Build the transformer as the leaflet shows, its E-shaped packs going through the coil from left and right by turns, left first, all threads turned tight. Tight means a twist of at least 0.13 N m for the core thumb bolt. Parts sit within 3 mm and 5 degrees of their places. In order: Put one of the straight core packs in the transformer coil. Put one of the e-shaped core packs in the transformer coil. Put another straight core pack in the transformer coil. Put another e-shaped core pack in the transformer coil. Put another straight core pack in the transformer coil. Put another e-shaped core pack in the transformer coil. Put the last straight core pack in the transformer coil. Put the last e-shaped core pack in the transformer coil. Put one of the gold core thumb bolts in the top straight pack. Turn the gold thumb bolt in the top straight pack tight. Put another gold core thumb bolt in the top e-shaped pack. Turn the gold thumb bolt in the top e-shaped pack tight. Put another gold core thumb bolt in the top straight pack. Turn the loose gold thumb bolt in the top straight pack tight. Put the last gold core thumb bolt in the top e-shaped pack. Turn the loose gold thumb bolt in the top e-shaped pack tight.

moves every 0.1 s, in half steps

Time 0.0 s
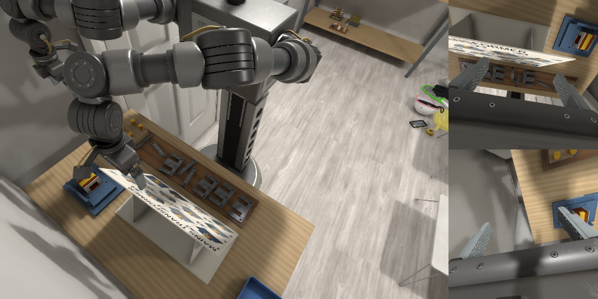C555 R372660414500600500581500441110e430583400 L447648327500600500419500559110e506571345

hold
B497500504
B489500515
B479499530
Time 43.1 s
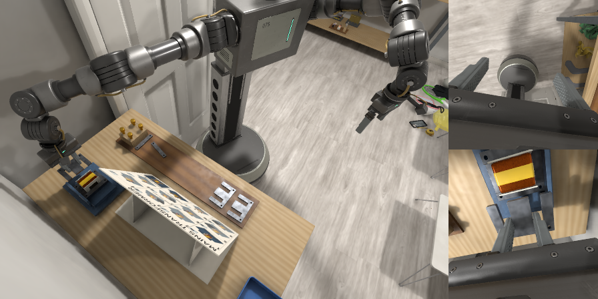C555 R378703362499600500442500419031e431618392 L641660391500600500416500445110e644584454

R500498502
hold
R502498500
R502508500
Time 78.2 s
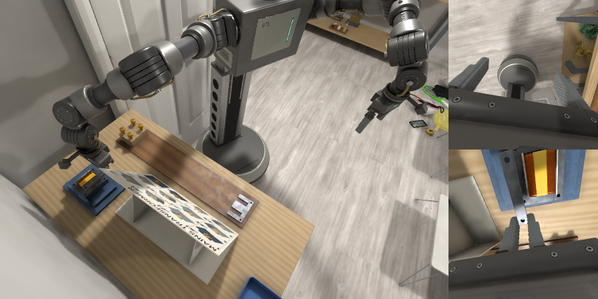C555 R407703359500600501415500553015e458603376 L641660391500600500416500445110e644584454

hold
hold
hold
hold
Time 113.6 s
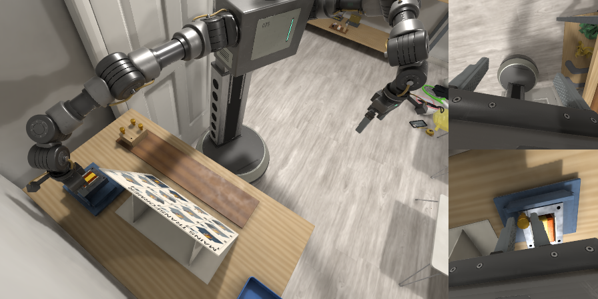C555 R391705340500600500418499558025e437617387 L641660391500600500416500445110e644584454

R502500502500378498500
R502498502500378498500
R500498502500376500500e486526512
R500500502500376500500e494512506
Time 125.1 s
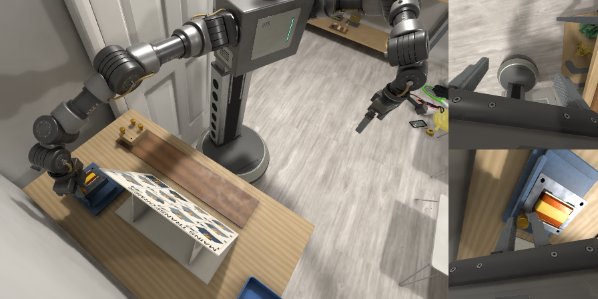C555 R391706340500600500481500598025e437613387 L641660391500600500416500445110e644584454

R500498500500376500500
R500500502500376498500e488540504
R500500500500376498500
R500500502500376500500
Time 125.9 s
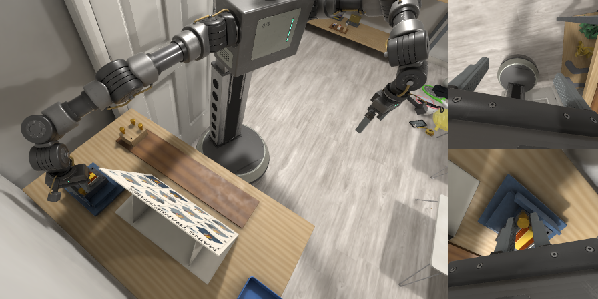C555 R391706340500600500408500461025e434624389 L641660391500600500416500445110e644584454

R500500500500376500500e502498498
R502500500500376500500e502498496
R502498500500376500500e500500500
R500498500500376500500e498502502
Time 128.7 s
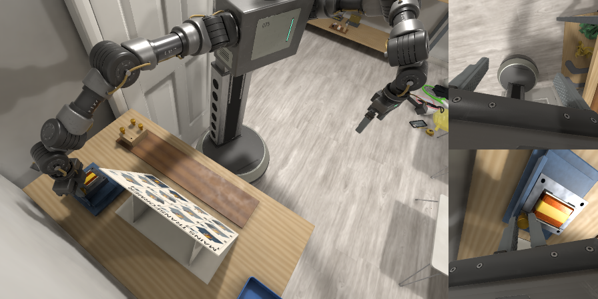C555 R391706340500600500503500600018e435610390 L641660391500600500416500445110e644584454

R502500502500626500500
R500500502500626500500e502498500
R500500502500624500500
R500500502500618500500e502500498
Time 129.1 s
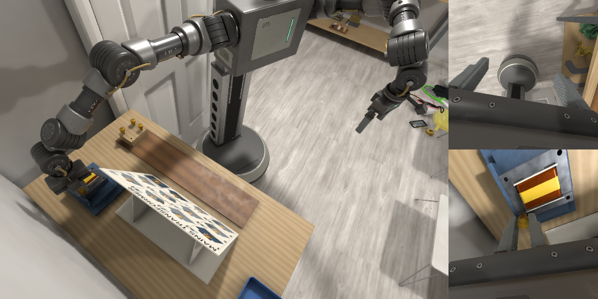C555 R391706340500600500580500561018e435610390 L641660391500600500416500445110e644584454

R502500502500576500500
R500500502500530500500
hold
R500498500500502500500
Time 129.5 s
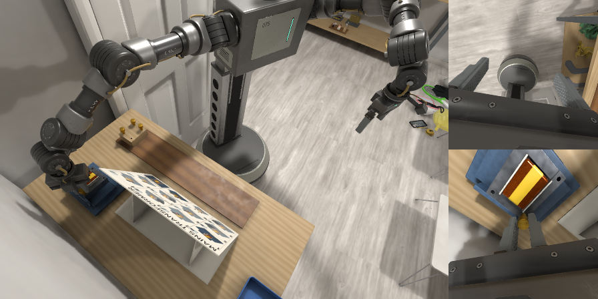C555 R391706340500600500595500531018e435610390 L641660391500600500416500445110e644584454

hold
R502498500500500500512
hold
hold
hold
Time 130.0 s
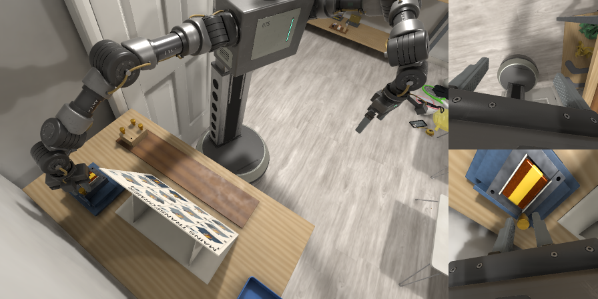C555 R391706340500600500595500531030e435609390 L641660391500600500416500445110e644584454

R500492500
R500476500
R504472514500488500500
R509480538500464500500
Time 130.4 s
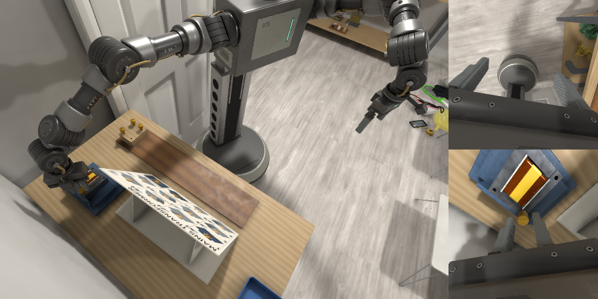C555 R391703340500600500595500531030e435606390 L641660391500600500416500445110e644584454

R514490567500438500500
R519498587500418500500
R521502599500408500500
R520502603502404500500
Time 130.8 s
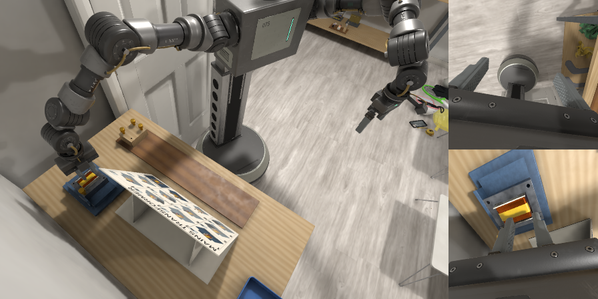C555 R395702357500600499564501577030e438593393 L641660391500600500416500445110e644584454

R520502603502404500500
R522504603502404500500
R523504601500404498500
R523504601500402498500
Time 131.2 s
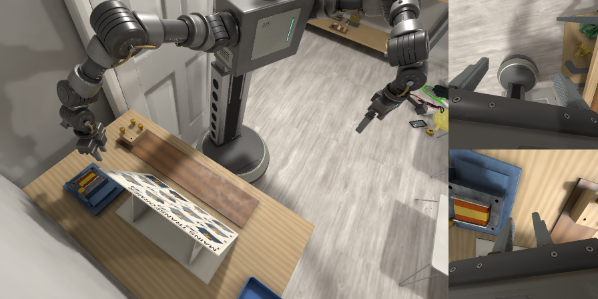C555 R400702378500600500501500600030e444587391 L641660391500600500416500445110e644584454

R523502601500402500500
R521504601502402500500
R521504599502404500500
R521504599502406500500
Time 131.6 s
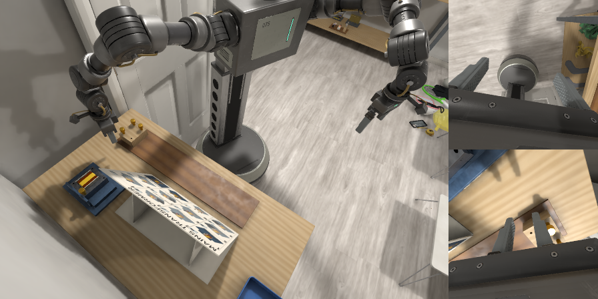C555 R404703398500600500437500577030e447588388 L641660391500600500416500445110e644584454

R519502585500418500500
R514502565500438498500
R509502538500462498500
hold
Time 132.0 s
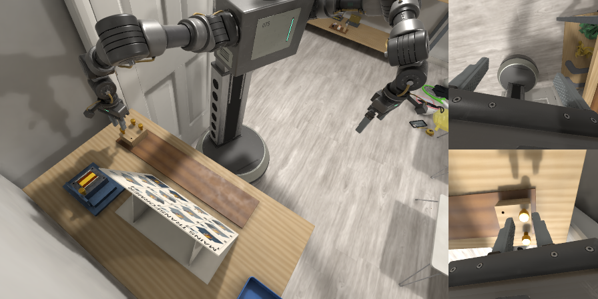C555 R407703412500600500409500542030e445591388 L641660391500600500416500445110e644584454

hold
hold
R500514502e492500506
R500526502e488512504
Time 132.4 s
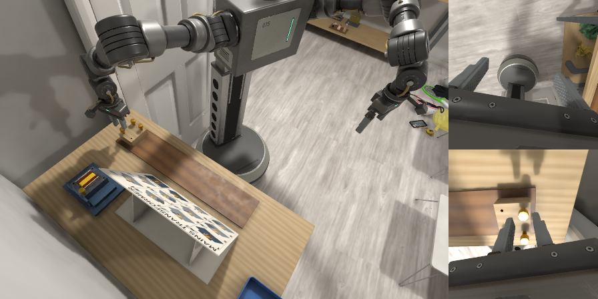C555 R407704412500600500409500540030e444591388 L641660391500600500416500445110e644584454

R500528500e488516502
R500522500e492514500
R500516500e494510500
R502512500e496506500
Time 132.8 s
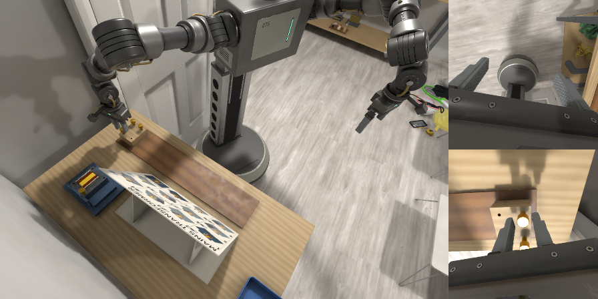C555 R407710412500600500409500541030e442595388 L641660391500600500416500445110e644584454

Re498504500
R500502500500500500469
hold
hold
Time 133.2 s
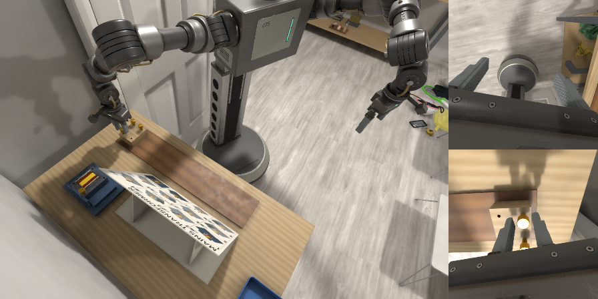C555 R407710412500600500409500541028e442595388 L641660391500600500416500445110e644584454

hold
hold
hold
R500496502
R500488500
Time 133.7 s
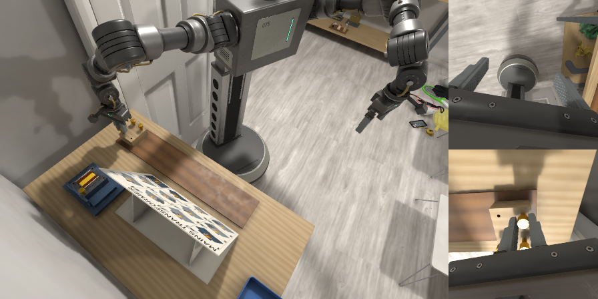C555 R407710413500600500409500541018e442595388 L641660391500600500416500445110e644584454

R502476500
R502464500
R502458500
R500460500
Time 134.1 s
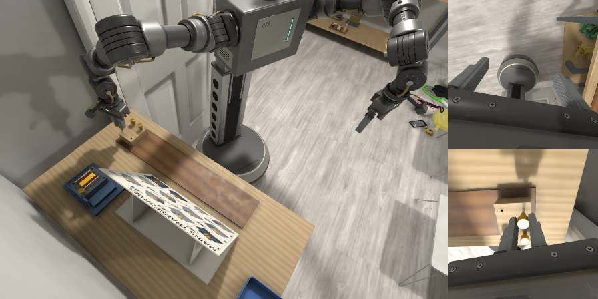C555 R407704412500600500409500541018e445591388 L641660391500600500416500445110e644584454

R500464502500498500500
R498458498500496500500
R496448492500490500500
R487448472500462500500e524470501
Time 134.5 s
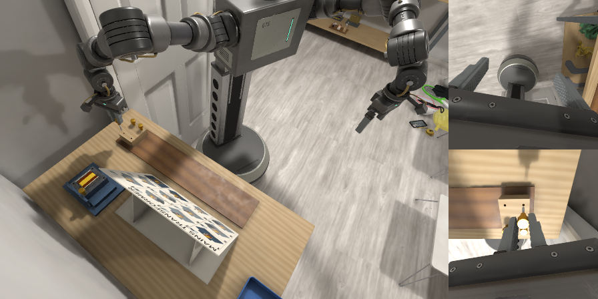C555 R407693411500600500406500535018e449586387 L641660391500600500416500445110e644584454

R476458449500432500500
R468476431500414500500
R467494425500406500500
R465502423500404500500
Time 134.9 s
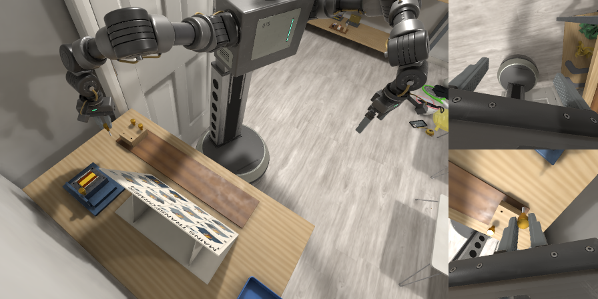C555 R400689397500600500404500473018e452586386 L641660391500600500416500445110e644584454

R467502425500404500500
R467498425500402500500
R467498425498402500500
R467500425498404500500
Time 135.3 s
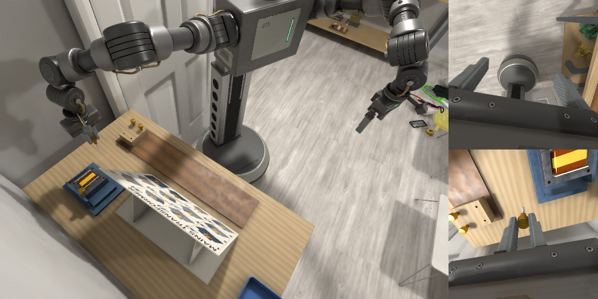C555 R393689381500600501444501417018e450592384 L641660391500600500416500445110e644584454

R465500425498404500500
R465500425498402500500
R465500425498402500500
R467500423500402500500
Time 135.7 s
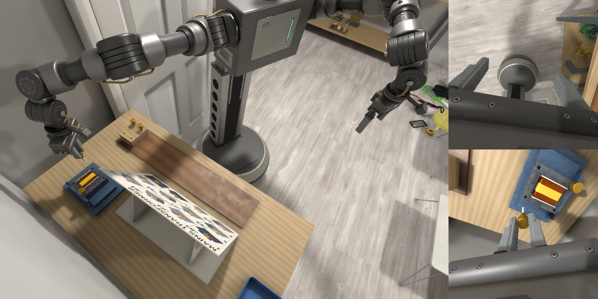C555 R386690365500600501511501401018e443601385 L641660391500600500416500445110e644584454

R467500423500404500500e437544538
R467504425498404500500e422556553
R468510429496412500500e424570557
R476522453498440500500e451564536
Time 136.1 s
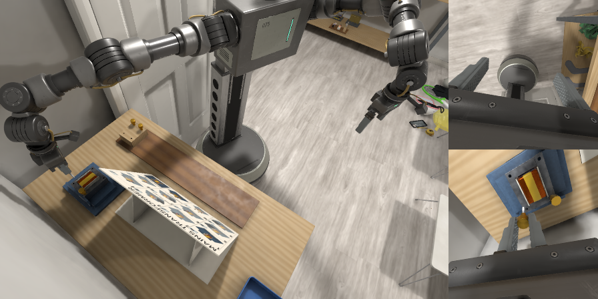C555 R379691351501600501569500428018e428613395 L641660391500600500416500445110e644584454

R489532476498472500500e482544513
R496524492e496522502
hold
hold
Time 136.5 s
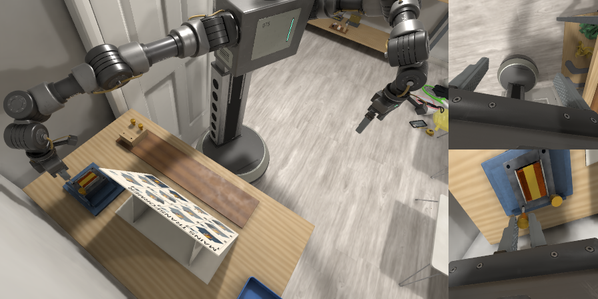C555 R378696349500600500574500433018e426619397 L641660391500600500416500445110e644584454

R502498500
hold
hold
R500500500
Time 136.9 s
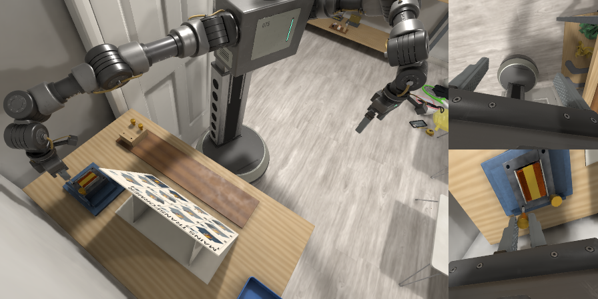C555 R378696349500600500574500432018e426619397 L641660391500600500416500445110e644584454

R502502502
hold
R500502500
R500504500
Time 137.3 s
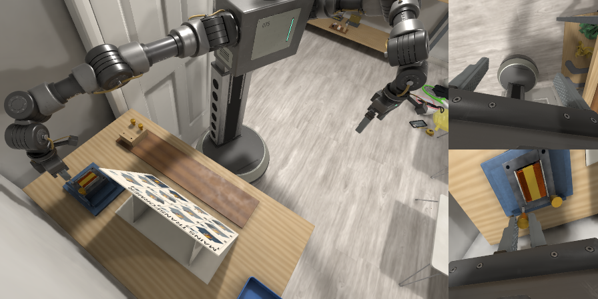C555 R378696349500600500574500432018e426619397 L641660391500600500416500445110e644584454

R500506500
R500506500
R500504500
R500502502
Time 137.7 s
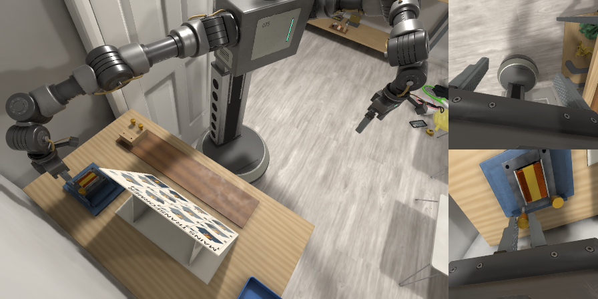C555 R378697349500600500574500432018e426619397 L641660391500600500416500445110e644584454

hold
hold
hold
R502506500500482500500
R502512500500464500500
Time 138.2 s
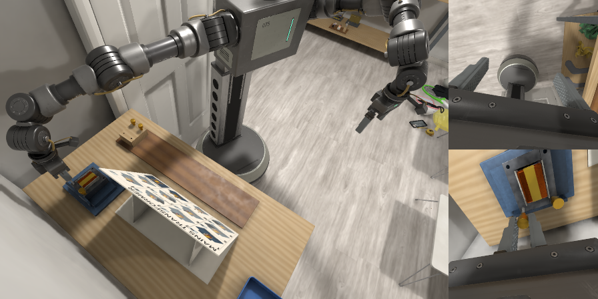C555 R379698349500600500577500436018e426620397 L641660391500600500416500445110e644584454

R500516500500448500500
R500516500500438500500
R500516502500430500500
R502516500500432500500e494526506
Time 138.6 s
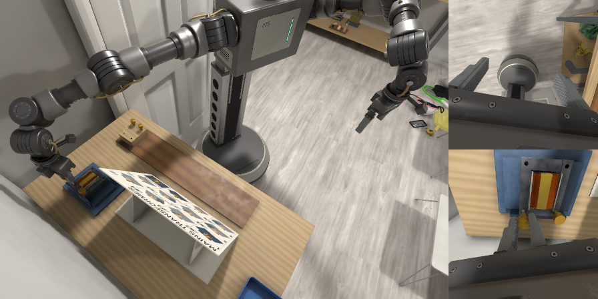C555 R378701349500600500594500467018e426624397 L641660391500600500416500445110e644584454

R502516500500450500500e490536512
R502512502498470500500e487538518
R502508502498486500500e490524512
R502506502
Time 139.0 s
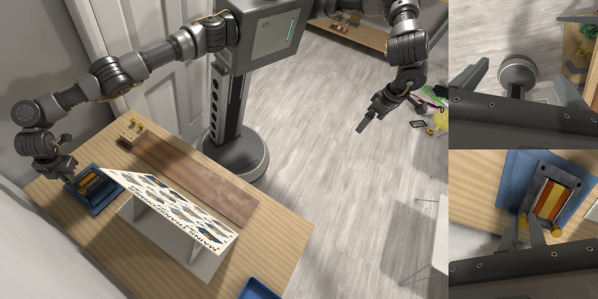C555 R378704349499600500600501499018e424630400 L641660391500600500416500445110e644584454

R502504502
R502504502500508498500
R502502500500548498500e504486490
R502504500500594498500e515468480
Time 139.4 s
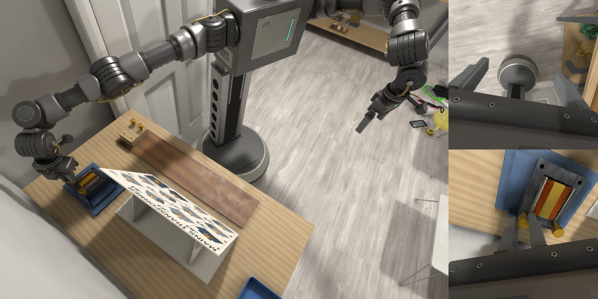C555 R378705349500600499599500487018e424630399 L641660391500600500416500445110e644584454

R502502500502620498500
R502502500502624498500
R502502500500624498500
R500502500500626500500
